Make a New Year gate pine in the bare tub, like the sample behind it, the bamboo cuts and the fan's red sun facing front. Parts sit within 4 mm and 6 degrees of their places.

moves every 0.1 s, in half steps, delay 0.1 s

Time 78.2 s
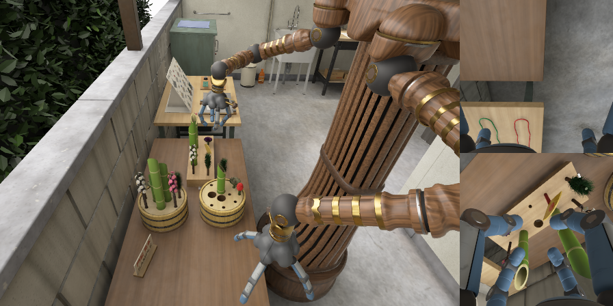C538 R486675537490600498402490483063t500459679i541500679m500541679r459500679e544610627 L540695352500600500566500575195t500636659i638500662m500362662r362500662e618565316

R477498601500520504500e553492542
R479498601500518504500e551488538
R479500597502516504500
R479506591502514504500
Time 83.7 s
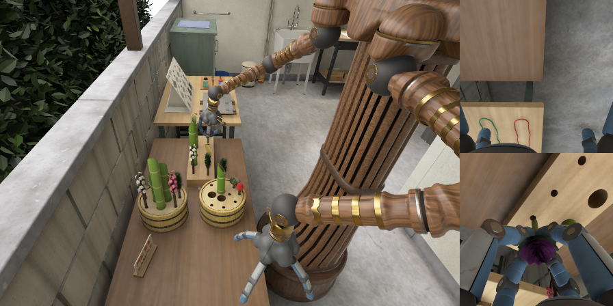C538 R477717573486599501401486506012t500484675i515500677m500515673r489500678e570626632 L540695352500600500566500575195t500636659i638500662m500362662r362500662e618566316

R511398480500512500500e488472514
R517400467498514500500e482480505
R526410451498516498500e476488497
R534424437500518498500e468498487
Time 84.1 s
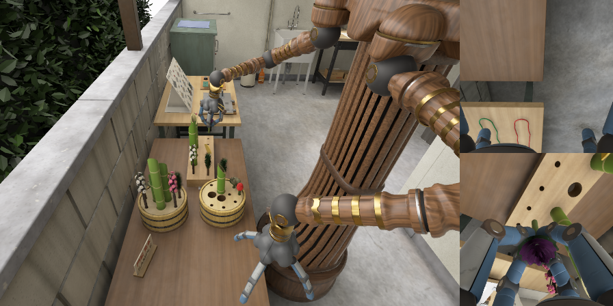C538 R480694568486599502402485517012t500484675i515500677m500515673r489500678e568620636 L540696352500600500566500575195t500636659i638500662m500362662r362500662e618566316

R539440423500518500500m500496498e465510475
R545456414500518500500e461520465
R547474408500520498500e458528455
R549488406500522498500e456532446
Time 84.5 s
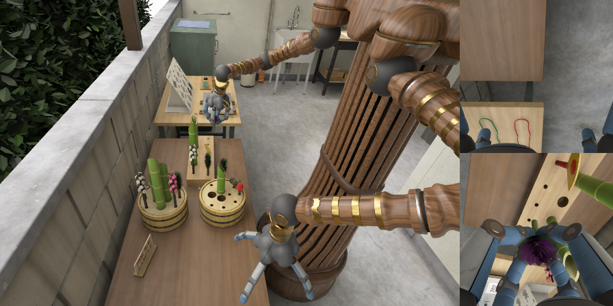C538 R489682550486599504406485530012t500484675i515500677m500515674r489500678e562622632 L540695352500600500566500575195t500636659i638500662m500362662r362500662e618566316

R549494406500522500500e442508454
R549498406500520500500e427486457
R549500406500520498500e413468455
R547500404498522498500e414470443
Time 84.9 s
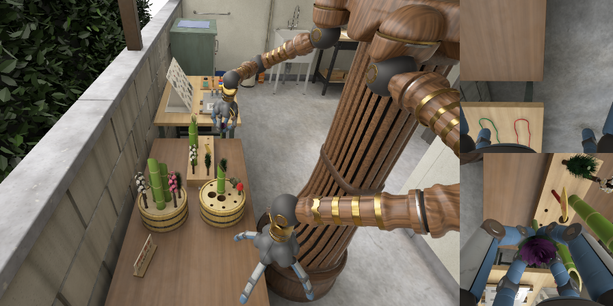C538 R499681529487599507412485545012t500484675i515500677m500515674r489500678e550624622 L540696352500600500566500575195t500636659i638500662m500362662r362500662e618566316

R541500403498522500500i484499491e412468433
R537500401498522500500e409462423
R533498399498522500500r516499490e413466411
R527498399498522498500e427480401
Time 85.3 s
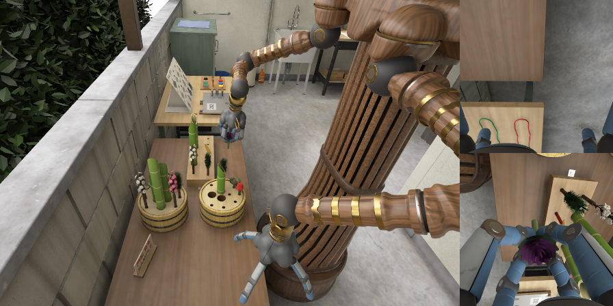C538 R508682507488599509421485560012t500484675i515499677m500515674r489500678e529616607 L540696352500600500566500575195t500636659i638500662m500362662r362500662e618566316

R521498399498522498500e450506396
R515498398498522500500e466524393
R515500398498520500500e476528391
R514500396498518502500e482522389
